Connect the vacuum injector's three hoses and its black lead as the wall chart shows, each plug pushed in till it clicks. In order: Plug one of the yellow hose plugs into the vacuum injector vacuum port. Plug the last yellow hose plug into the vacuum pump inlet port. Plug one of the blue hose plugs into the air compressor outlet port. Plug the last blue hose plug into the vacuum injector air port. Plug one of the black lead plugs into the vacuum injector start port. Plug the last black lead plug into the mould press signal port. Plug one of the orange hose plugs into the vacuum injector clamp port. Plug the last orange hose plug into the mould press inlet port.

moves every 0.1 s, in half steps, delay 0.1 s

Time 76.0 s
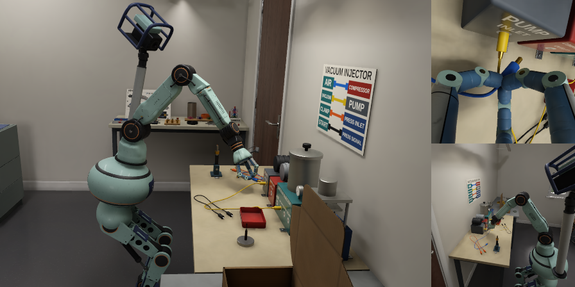C514 R550638632548580465483469407000t500491633i505503630m492507634e463523673

R503506450504464498500
R503506450502462496500
R503508452502462494500
R503510452500464492500
R505510450498466492500
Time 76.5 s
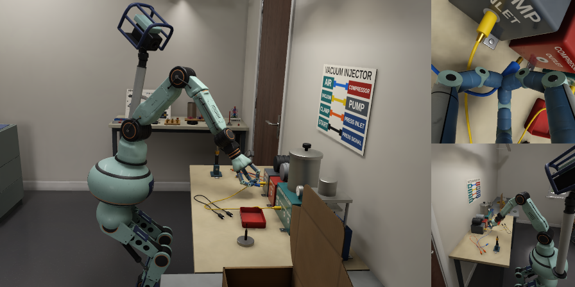C514 R550640621559579483512471405000t500492633i504503630m492507634e463525663

R505512450498466492500
R505512454498468490500
R505510458496472490500t500519484i481488481m524484474
R505510462498482494500t500518485i482489482m523485476
R505512466500490496500
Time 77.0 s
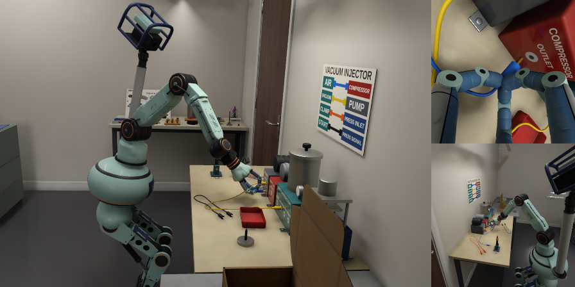C514 R552643609567574500536467413000t500492634i505503630m492507634e465532650

R505510476
R504504490498498498500
R500500500
R500498502500500500500
R500500500
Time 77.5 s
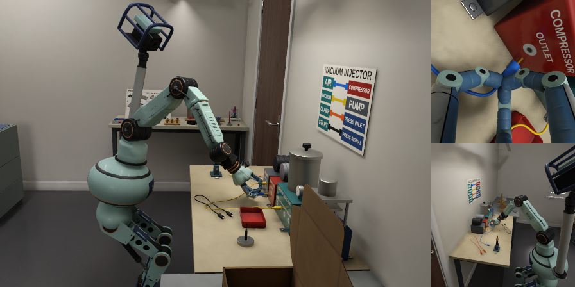C514 R553645605568573502539466415000t500492634i505503630m492507634e466536646

hold
R500500500
hold
R502498502
R506498502
R508496502
R508498502500500498500
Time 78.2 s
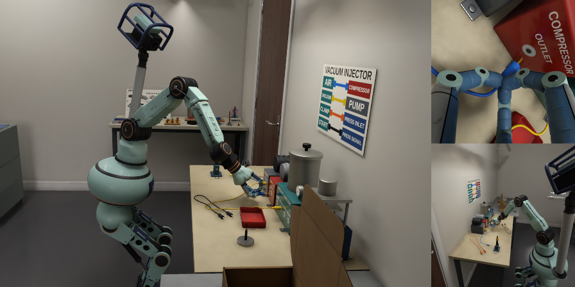C514 R553644605568573502539466414000t500492634i505503630m492507634e466536646

R508498502
R508498502
R508496502
R508498500
R510500500
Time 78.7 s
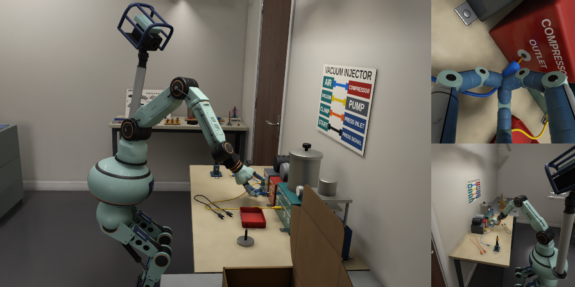C514 R556644606569573502538466414000t500492634i505503630m492507634e467537646

R510500500
R510500502
R510500502
R510500500t500519484i481488481m524484474
R512500500t500521481i479487477m526483470
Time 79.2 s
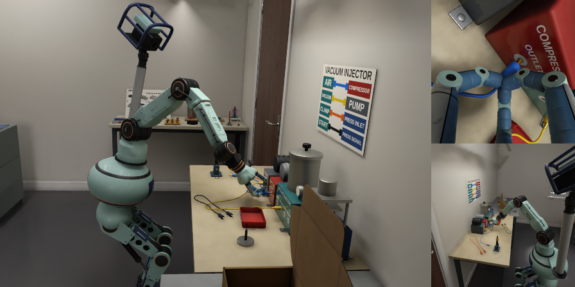C514 R558644606569573502538466414000t500491634i504503630m492507634e468538646

R514498502t500523479i477486474m528482466
R514500502t500524478i476485472m529481464
R516498502
R518498501
R520498501
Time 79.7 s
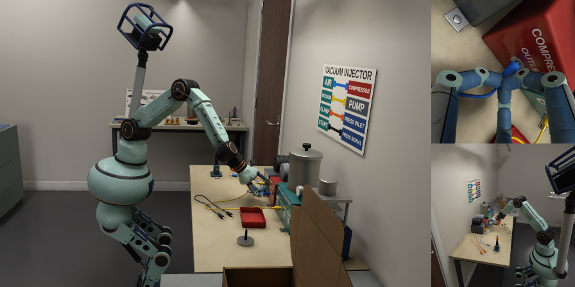C514 R559644606568573502539466414000t500491633i504503630m492506634e468538647

R522498503
hold
R516498502
hold
hold
R508500502t500523479i477486475m528482467
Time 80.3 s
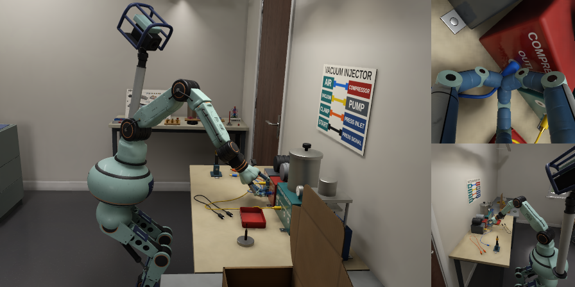C514 R561643606568573502539466414000t500491634i504503630m492506634e469539647

R500500500t500513487i487492486m518488480
R498500500t500499496i503501498m502497493
Rt500491499i511506502m493502498
Rt500490500i512507503m491503499
R492496500t500490502i509505504m491503501
